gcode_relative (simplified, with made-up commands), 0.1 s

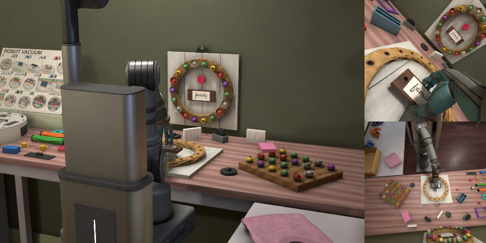R 404 123 834, 0 0 -100, 100 1 0, 43, tips 13 11 105, 20 66 105, 5 67 105. Base. Camera -1166 -683 1381, 88 41 -25, 42 -91 0

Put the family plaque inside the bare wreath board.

G91 G1 X-0.5 Y0.0 Z0.2 A0.0 B0.0 C0.0 S28.1
